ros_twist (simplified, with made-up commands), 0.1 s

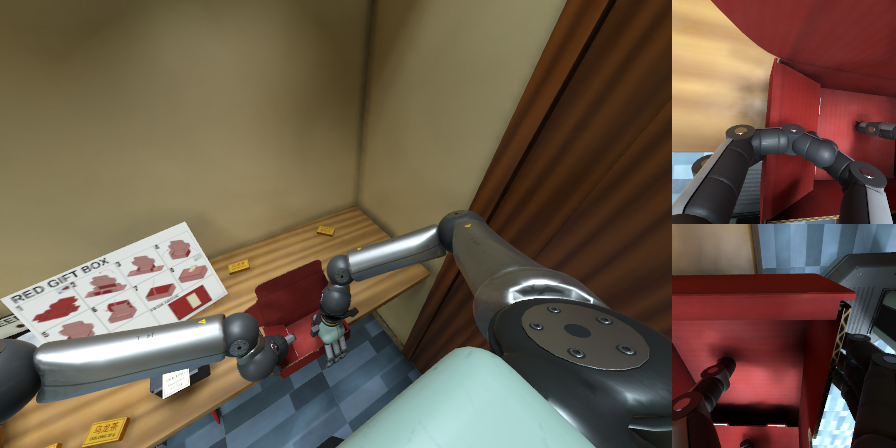R 400 -169 797, 3 17 -99, -100 -4 -4, 97, tips 0 -61 145, 23 54 147, 0 54 147, -23 54 147. L 445 -38 833, 40 -16 -90, -1 -99 17, 36, tips 0 28 144, 23 22 97, 0 -26 147, -23 -26 146. Base. Camera 123 -44 1550, 64 -39 -66, -52 -86 0

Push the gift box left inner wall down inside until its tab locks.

right_twist: {linear: {x: 0.000, y: 0.000, z: 0.000}, angular: {x: 0.00, y: 0.00, z: 0.00}}
right_gripper: {position: 0.082}
right_thumb: {thumb_x: 0.000, thumb_y: 0.000, thumb_z: 0.000}
right_index: {index_x: 0.000, index_y: 0.000, index_z: 0.000}
right_middle: {middle_x: 0.000, middle_y: 0.000, middle_z: 0.000}
right_ring: {ring_x: 0.000, ring_y: 0.000, ring_z: 0.000}
left_twist: {linear: {x: 0.000, y: 0.000, z: 0.000}, angular: {x: 0.00, y: 0.00, z: 0.00}}
left_gripper: {position: 0.020}
left_thumb: {thumb_x: 0.000, thumb_y: 0.000, thumb_z: 0.000}
left_index: {index_x: 0.000, index_y: 0.000, index_z: 0.000}
left_middle: {middle_x: 0.000, middle_y: 0.000, middle_z: 0.000}
left_ring: {ring_x: 0.000, ring_y: 0.003, ring_z: 0.009}
cmd_vel: {linear: {x: 0.000, y: 0.000}, angular: {z: 0.00}}
